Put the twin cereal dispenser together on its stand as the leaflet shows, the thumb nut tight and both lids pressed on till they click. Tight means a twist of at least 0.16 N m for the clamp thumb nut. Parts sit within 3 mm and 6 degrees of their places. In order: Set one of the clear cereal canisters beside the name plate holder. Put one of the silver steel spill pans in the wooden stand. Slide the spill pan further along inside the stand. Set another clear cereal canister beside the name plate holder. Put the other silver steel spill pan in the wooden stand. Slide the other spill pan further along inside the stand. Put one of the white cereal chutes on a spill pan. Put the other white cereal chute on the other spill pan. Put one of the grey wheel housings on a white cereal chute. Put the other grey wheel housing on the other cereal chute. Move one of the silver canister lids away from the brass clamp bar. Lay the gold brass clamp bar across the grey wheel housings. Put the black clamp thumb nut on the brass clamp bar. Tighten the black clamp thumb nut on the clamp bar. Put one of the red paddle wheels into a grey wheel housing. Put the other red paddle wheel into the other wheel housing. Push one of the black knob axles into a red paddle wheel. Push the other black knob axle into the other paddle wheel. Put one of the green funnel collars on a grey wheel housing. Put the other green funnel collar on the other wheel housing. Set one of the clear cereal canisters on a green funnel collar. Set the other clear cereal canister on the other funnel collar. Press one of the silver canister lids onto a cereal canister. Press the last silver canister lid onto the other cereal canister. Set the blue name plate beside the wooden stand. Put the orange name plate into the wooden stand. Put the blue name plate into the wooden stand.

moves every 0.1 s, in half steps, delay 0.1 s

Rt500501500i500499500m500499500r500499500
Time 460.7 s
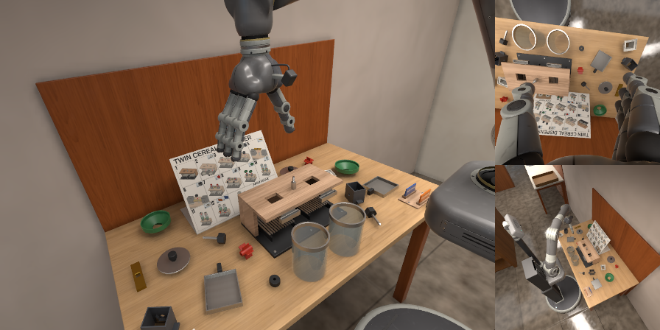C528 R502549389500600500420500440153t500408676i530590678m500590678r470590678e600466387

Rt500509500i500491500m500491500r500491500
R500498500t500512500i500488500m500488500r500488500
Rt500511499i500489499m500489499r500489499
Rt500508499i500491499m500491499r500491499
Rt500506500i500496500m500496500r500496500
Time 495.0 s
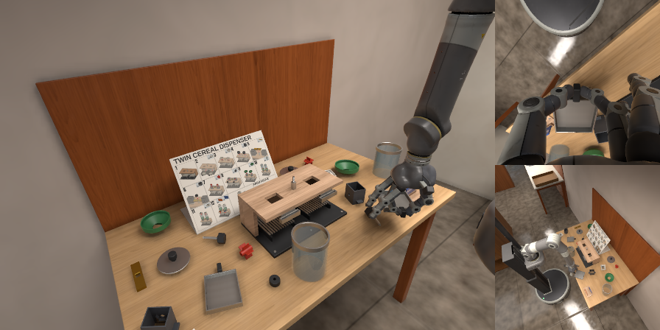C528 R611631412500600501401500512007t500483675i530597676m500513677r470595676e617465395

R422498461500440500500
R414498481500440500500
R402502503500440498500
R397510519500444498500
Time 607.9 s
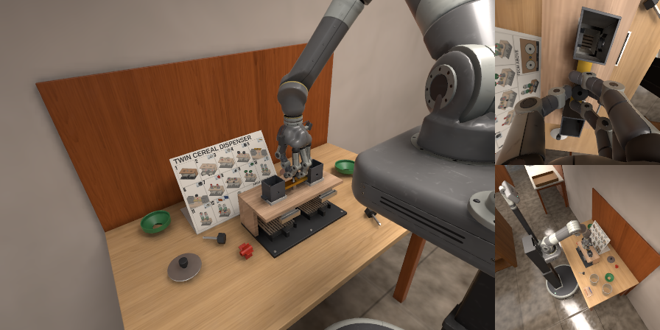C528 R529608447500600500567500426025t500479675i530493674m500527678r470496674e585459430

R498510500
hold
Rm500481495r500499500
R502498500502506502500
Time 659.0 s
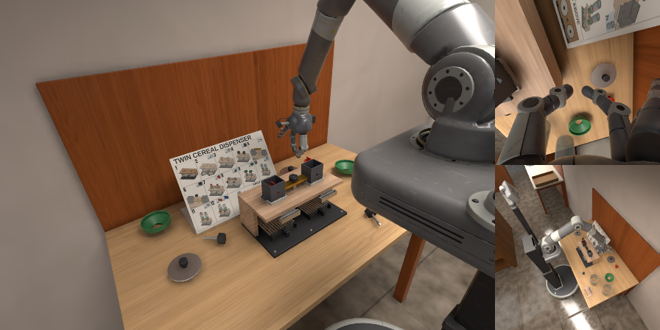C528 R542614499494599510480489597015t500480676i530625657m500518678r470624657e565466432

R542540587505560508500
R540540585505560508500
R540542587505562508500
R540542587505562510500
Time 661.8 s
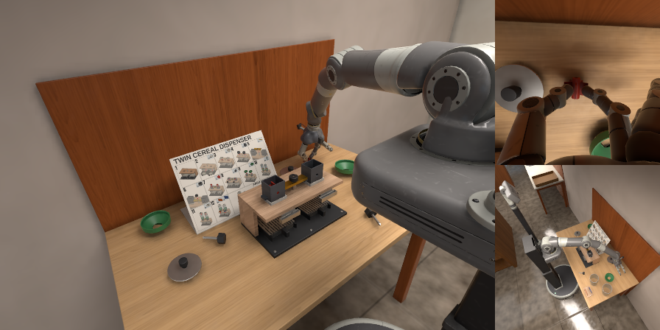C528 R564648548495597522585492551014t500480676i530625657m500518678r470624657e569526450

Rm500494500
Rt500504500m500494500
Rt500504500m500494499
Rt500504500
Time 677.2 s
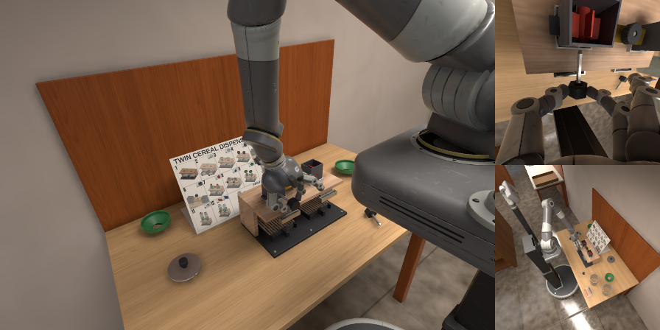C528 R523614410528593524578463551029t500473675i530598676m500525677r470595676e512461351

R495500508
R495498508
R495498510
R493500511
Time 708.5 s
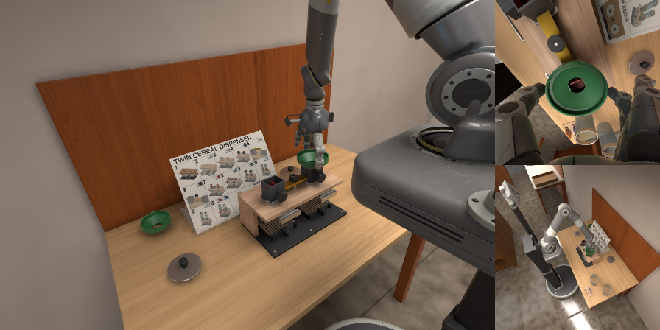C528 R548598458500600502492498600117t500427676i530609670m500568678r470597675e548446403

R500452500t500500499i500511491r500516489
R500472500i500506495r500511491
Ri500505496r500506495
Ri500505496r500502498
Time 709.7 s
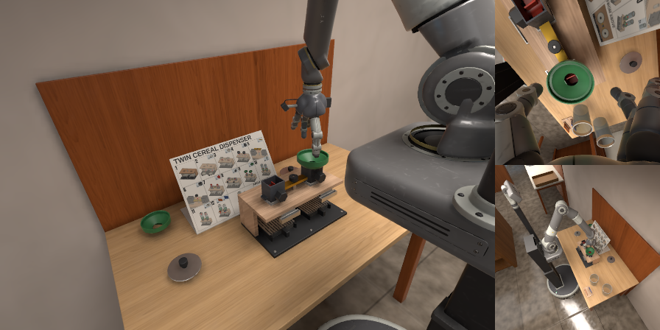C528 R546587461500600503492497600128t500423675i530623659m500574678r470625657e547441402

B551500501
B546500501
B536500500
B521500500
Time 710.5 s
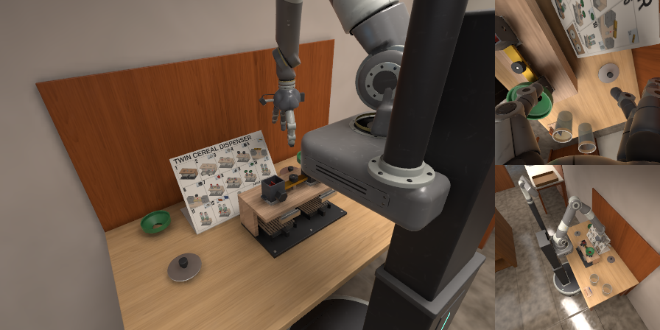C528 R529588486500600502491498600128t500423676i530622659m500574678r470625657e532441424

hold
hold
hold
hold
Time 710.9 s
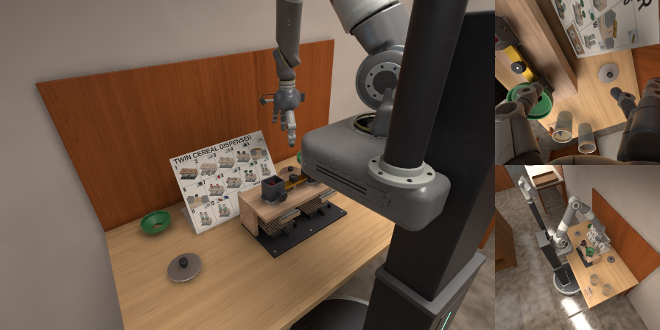C528 R529588486500600502491498600128t500423676i530622659m500574678r470625657e532441424

R500472500500494500500
R500438500500488500500
R502406500502484500500
R500386500502480500500
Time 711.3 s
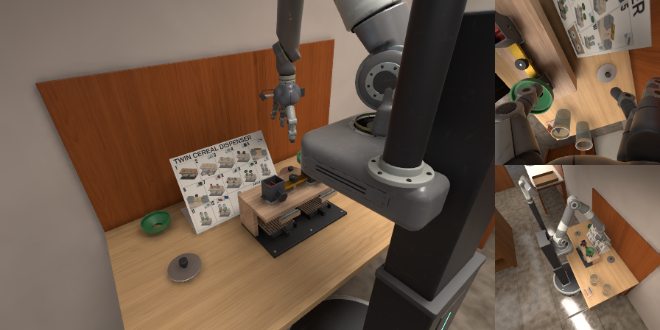C528 R529584486500600502488498599128t500423676i530622659m500574678r470625657e535438420

R498376500502476500500
R496372500500474500500
R486372497500472500500
R471376494502468498500
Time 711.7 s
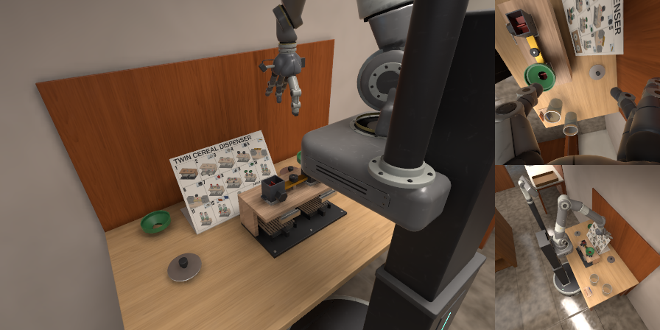C528 R529555486498600505470495595127t500423676i530622659m500574678r470625657e549428405

R451388486502464498500
R428402478502462498500
R407428470502462498500
R388456464502462498500
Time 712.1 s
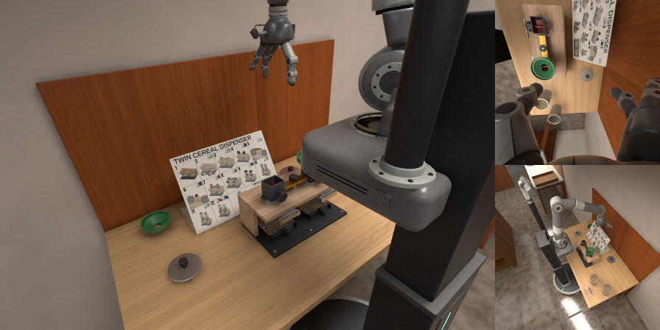C528 R519530483497600507446493584127t500423676i530622659m500574678r470625657e560424396

R378486462504464500500
R378510460504466500500
R380526460502470500500
R382536462502474500500
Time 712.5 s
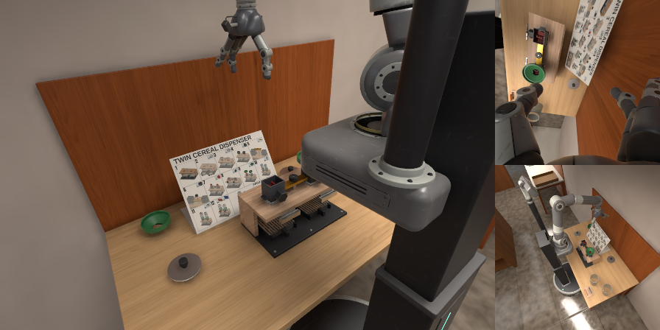C528 R497525476496600509427491568127t500423676i530622659m500574678r470625657e554425396

R384542462504476500500e430520506
R386544462504476500500e428522504
R386544462502476502500e428526506
R386546464502476502500
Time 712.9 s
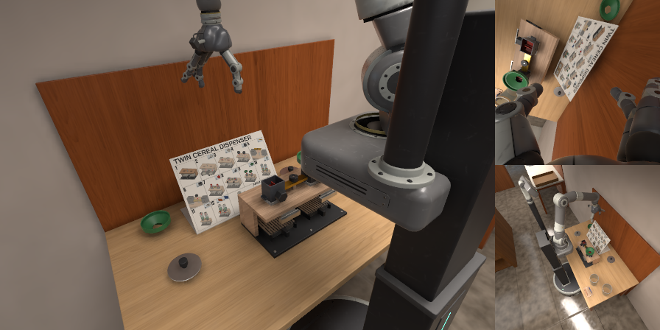C528 R471533467496599510415492551127t500423676i530622659m500574678r470625657e538430398

R384546464504476502500
R384546462504476502500
R388548462504476502500
R391554465504474500500
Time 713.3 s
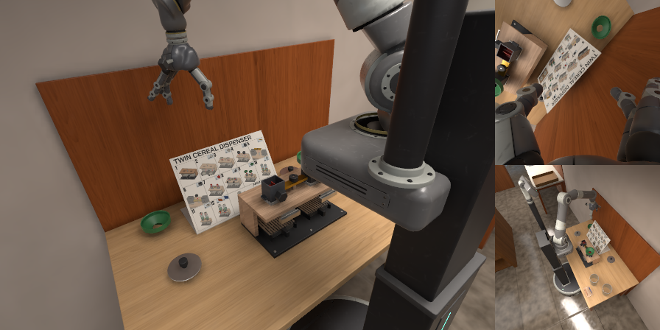C528 R445543459495599511407492535127t500423676i530622659m500574678r470625657e521438399

R395564467504474500500
R399574467504472502500
R409584470506472501500
R418592475506472501500
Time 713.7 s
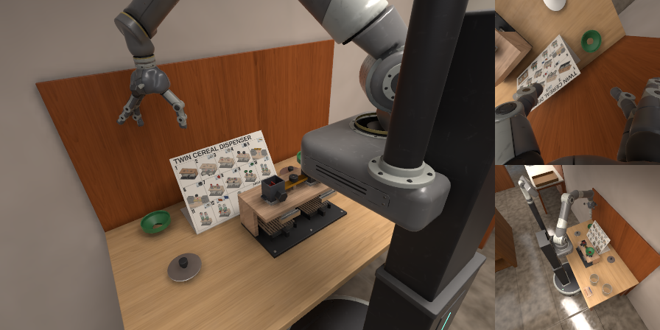C528 R418558450494599512401493512127t500423676i530622659m500574678r470625657e504451401

R428602478504470500500
R438610483504470500500
R451616486506472501500
R463620489506472501500
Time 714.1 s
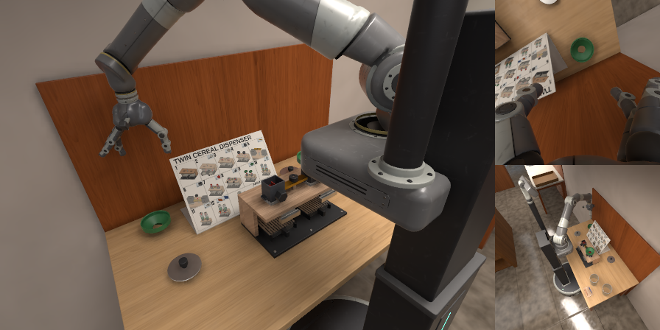C528 R402580445494599514401495490127t500423676i530622659m500574678r470625657e490469403

R473624492504472500500e462580503
R484628499504474500500
R492630501506476501500
R498628502506476501500
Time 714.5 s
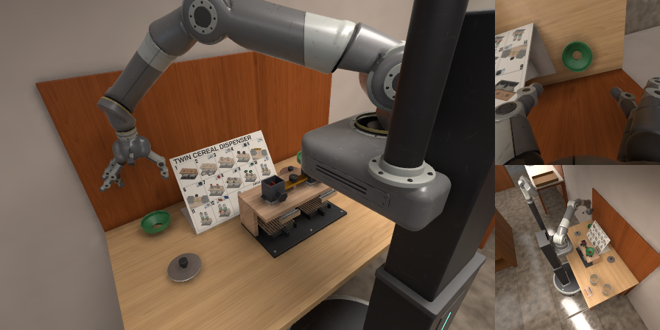C528 R395607442492598516405498470127t500423676i530622659m500574678r470625657e481488404

R502624502504476500500
R502618504504480500500
R502592504504486500500
R502562502502492502500
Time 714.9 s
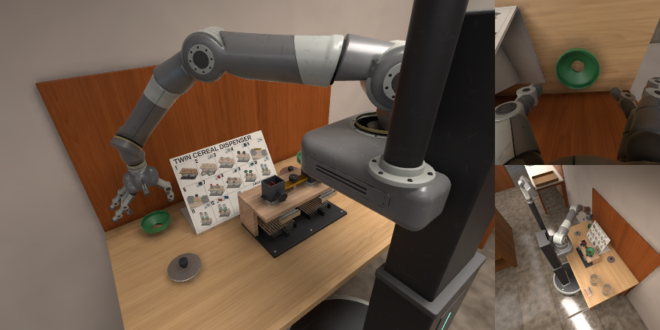C528 R395635442491598518411500454127t500423676i530622659m500574678r470625657e477508406

R500530502
hold
hold
hold
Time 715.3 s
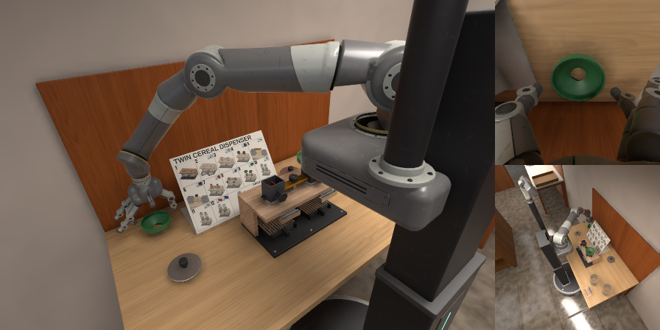C528 R395643443490598518413500451127t500423676i530622659m500574678r470625657e476514406

hold
R500516500500494500500
R500534500500490500500
R500540500
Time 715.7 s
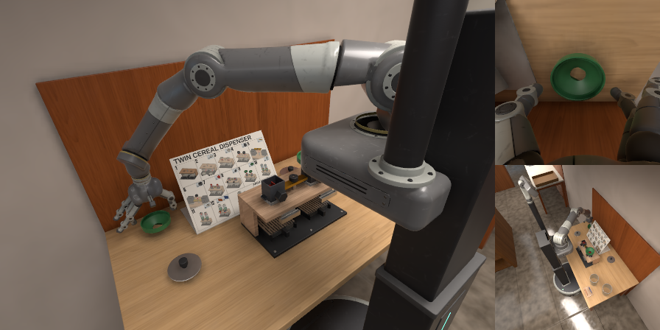C528 R395643443489598518413500450127t500423676i530622659m500574678r470625657e476515407

R500532500500498500500
R500516500
hold
R500500500
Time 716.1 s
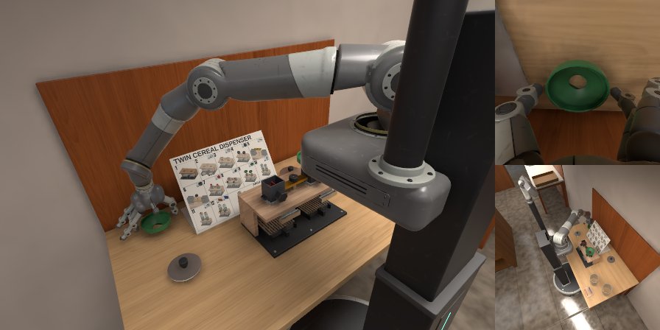C528 R395651442489598518416501446127t500423676i530622659m500574678r470625657e476522407

hold
hold
hold
Rt500506500i500503498m500496500
hold
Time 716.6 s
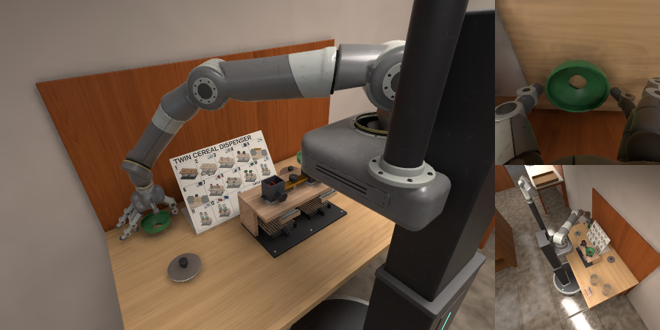C528 R395651442489598518416500446127t500423676i530622659m500574678r470625657e476522407

Rm500496500
Rm500495500
Rt500502500
Rt500502500m500495500
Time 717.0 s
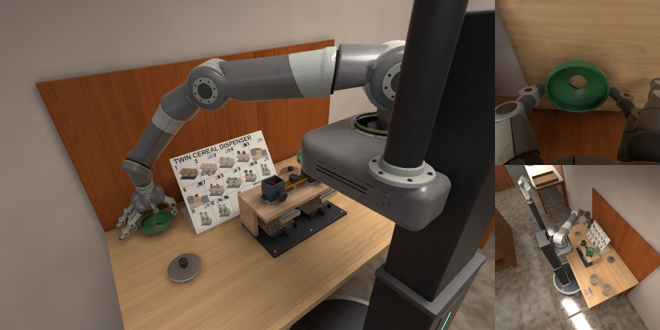C528 R395651442489598518416500446118t500428675i530624657m500570678r470625657e476522407

Rt500503500m500495500
Rt500504500m500495500
Rt500504500m500495500
Rt500501500m500499500
Rt500507501i500497502m500487500r500497503
Rt500516501i500493506m500474499r500493506
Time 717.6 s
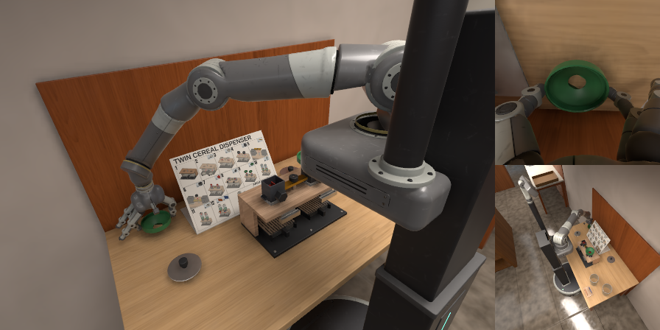C528 R395651442489598518416500446109t500432675i530625657m500563678r470625657e476522407

Rt500524501i500492506m500464497r500493506
Ri500492506r500492506
R500486500500502500500t500526500i500492506m500463496r500492506
R500462500498506500500i500492505r500492506
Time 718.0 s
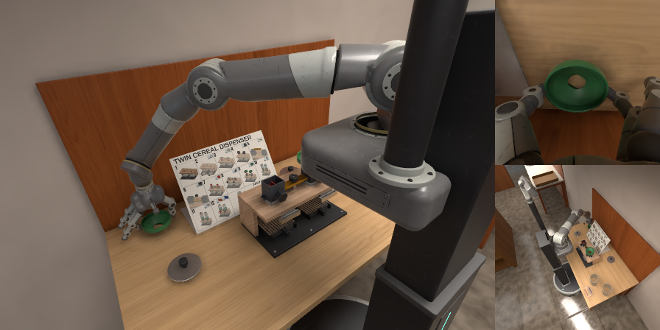C528 R395651442489598518416500446105t500433676i530616663m500561678r470618663e476522407

R498428500496516502500i500492505r500492505
R500398502494532503500t500525499i500492505r500492505
R504380500492542501500i500493504r500492505
R508376497490548499500i500493504r500492505
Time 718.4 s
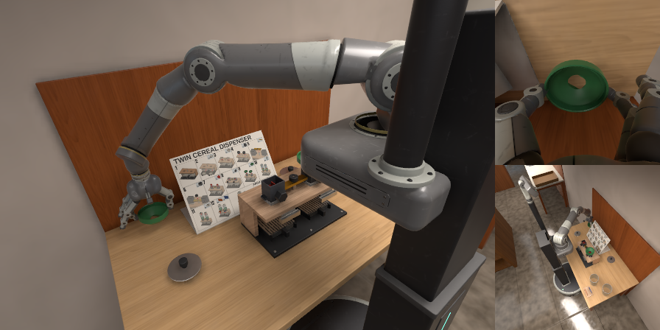C528 R395640443489598517411498455104t500433676i530608669m500561678r470609669e477509407

R518378496490552499500i500493504r500493504
R532380495490554501500
R547386490490556499500i500494503
R563396486492558497500e536406471
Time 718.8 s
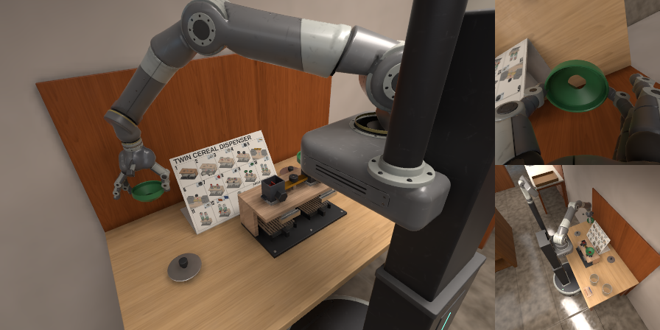C528 R399610442494599513400494496104t500434676i530599674m500561678r470599675e481488404

R579410483492560497500e541406464
R595424480492560497500
R605440479494558495500
R613456478494554495500
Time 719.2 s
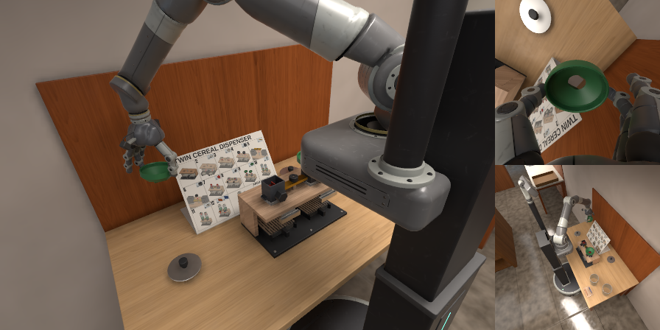C528 R416590438499600508409496540104t500434676i530595676m500561678r470599675e491466397

R616468476495550494500
R620478475495548492500
R622484475495548492500
R622486477497546492500
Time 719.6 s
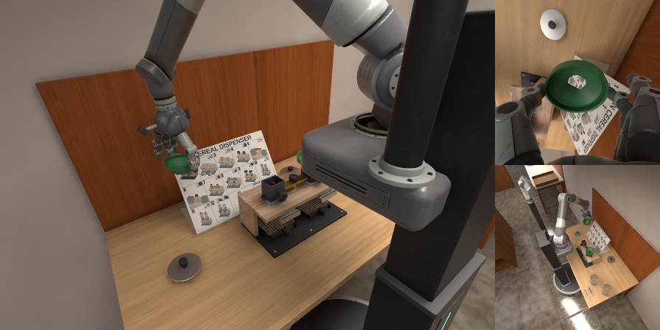C528 R441583433503600504431500573104t500434676i530595676m500561678r470599675e504450391

R623484481497546492500
R623482483497546492500
R623482487499546492500
R622480493499546492500
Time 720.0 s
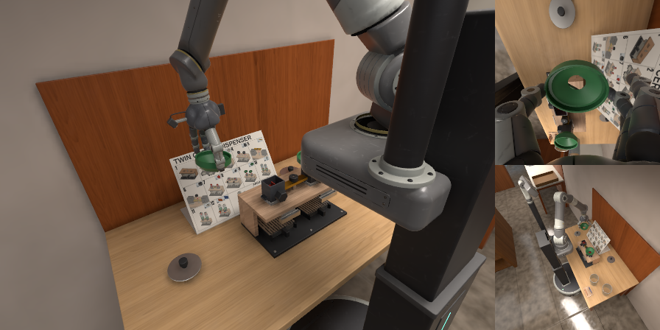C528 R468579428508600500461503592104t500434676i530595676m500561678r470599675e517439388

R621476502499546490500
R620472514499548490500
R610490522501552490500
R593524526501556488500e490506505
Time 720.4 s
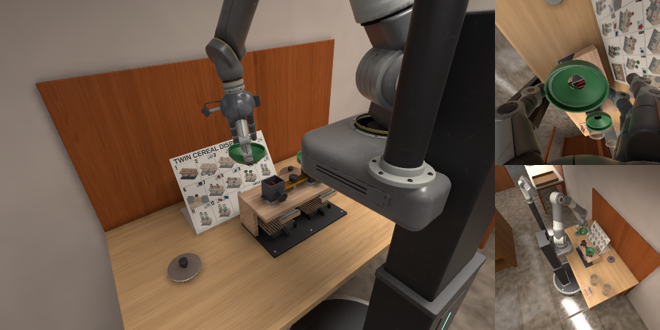C528 R491575428511599497492504600104t500434676i530595676m500561678r470599675e533430387

R564562521501556486500
R533592511503550486500
R517592507503536490500
R508568503504518496500
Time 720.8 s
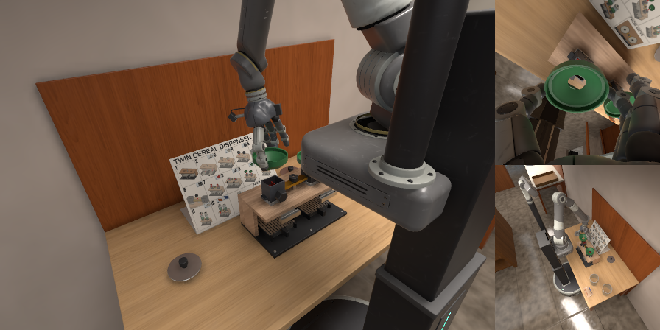C528 R509586432517598491538502593104t500434676i530595676m500561678r470599675e522436390

R504538500
R502514498
R500502500
hold
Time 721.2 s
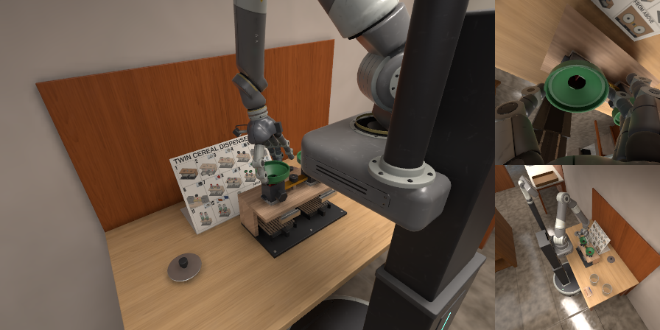C528 R510597433519598491545500589104t500434676i530595676m500561678r470599675e513443394

hold
hold
R500500502500496502500
R500504504500492502500
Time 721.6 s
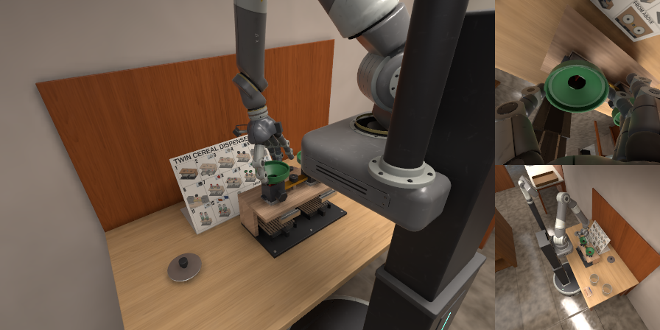C528 R510596433519598491545500589104t500434676i530595676m500561678r470599675e513443394

R500508502
R500512500
R502514500
R504514502
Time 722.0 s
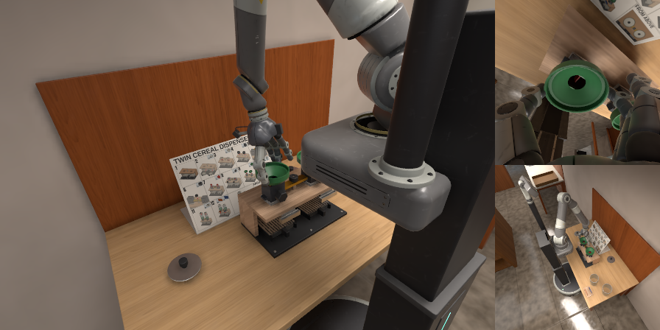C528 R510598433518598491542500591104t500434676i530595676m500561678r470599675e512443395

hold
hold
hold
hold
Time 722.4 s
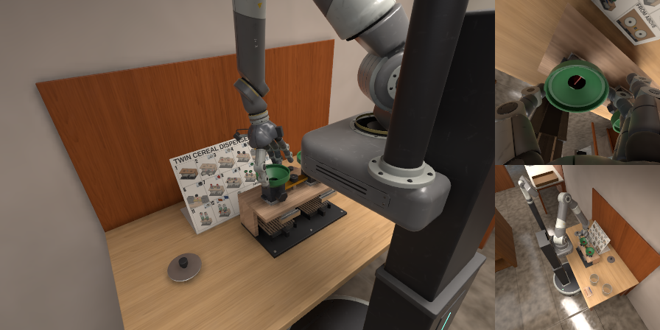C528 R511600433518598492542500591104t500434676i530595676m500561678r470599675e511444396

hold
R500502500t500512501m500480500r500499500
Rt500501500m500500501r500501500
Rt500499500m500501500r500501500
Rt500498500m500503500
R500500500t500497501m500503500r500499500
R500494500t500496501m500503500
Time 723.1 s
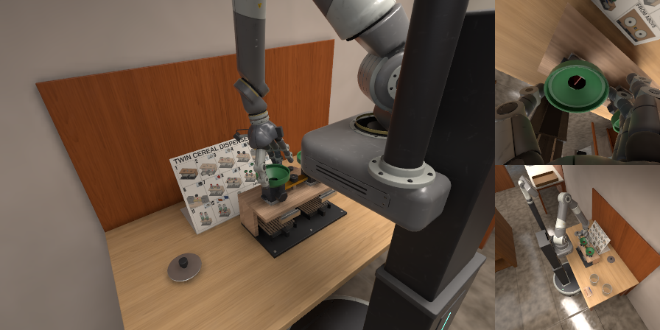C528 R511600433518598492542500591109t500431676i530595676m500564678r470599675e511445396

R500472500i500502499m500503500r500501499
R504446502500498500500t500497500i500514492m500507500r500514492
R519424512500494500500i500520489r500516490
R540416525500490500500i500518489r500519487
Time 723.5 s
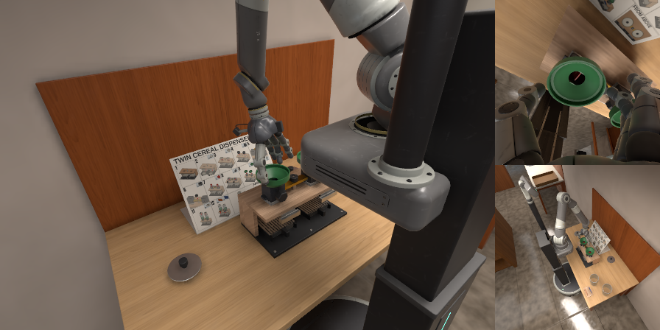C528 R511596433518598492541500591116t500428676i530596675m500567678r470599675e516440393

R570436544500486500500i500513491
R594466560500484498500i500511492r500510492
R604490567500486498500t500499500i500508494
R606502567500488498500i500505496r500503497
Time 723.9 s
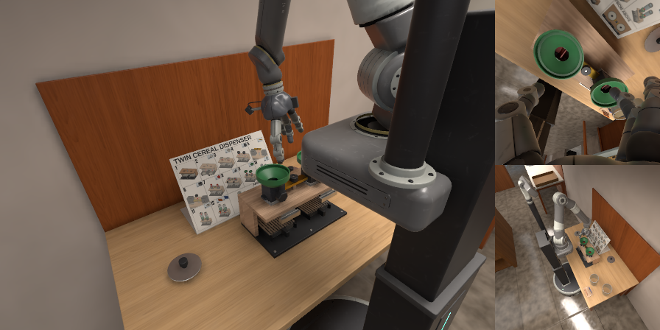C528 R522581441517598494534500594123t500426676i530617663m500572678r470620661e532431394

R608510563500488498500r500502498
R608516561502486498500
R605522555502488498500e495516557
R603526549502488498500e495520563
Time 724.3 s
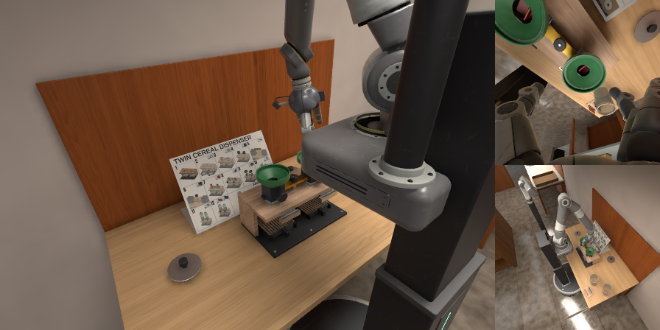C528 R548582456518598495523501597124t500425676i530624657m500572678r470624657e536432405

R598530544502488498500
R596530538502490498500
R597534536502490498500e516526571
R601540533502488500500e513536579
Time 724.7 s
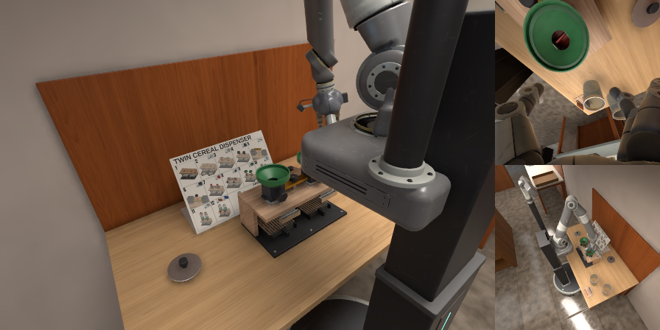C528 R570588466519598497514501599124t500425676i530624657m500572678r470625657e538436420

R607546531502488500500e522542586
R611550528502488498500e538544589
R611552524502488498500e554546586
R608554523502488500500e567548578
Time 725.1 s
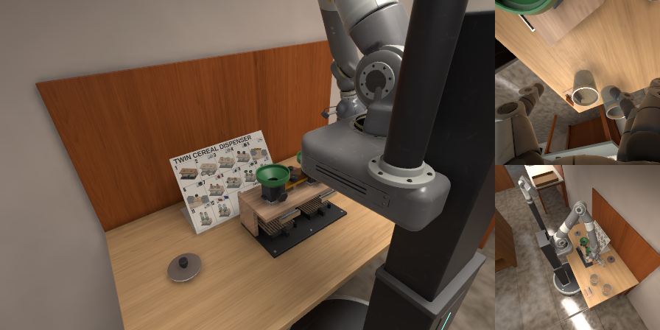C528 R594599473520598498505501600124t500425676i530624657m500572678r470625657e544446440

R604554519502488500500e582546571
R596552518502490500500e597536556
R582548515502492500500e600530539
R553544509504494500500e580526525
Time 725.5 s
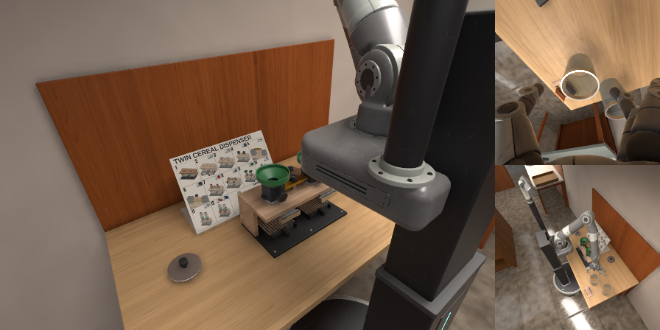C528 R616611478520598500496501600124t500425676i530624657m500572678r470625657e561456456

R525536506e556518515
R506518501502498498500e529508508
R500504502
hold
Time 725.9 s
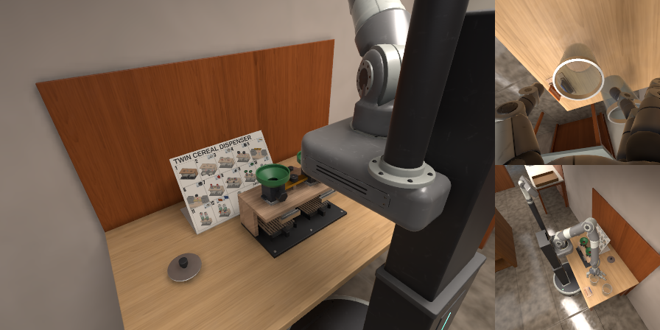C528 R624619479520598501493500600124t500425676i530624657m500572678r470625657e573461460

hold
hold
R500518500
R500536500500502500500
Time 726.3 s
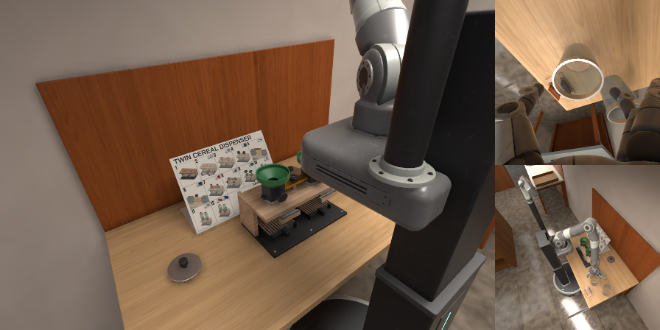C528 R624619479521598502493500600124t500425676i530624657m500572678r470625657e573461460

R500544502
R498542502
R500536500
R500530500
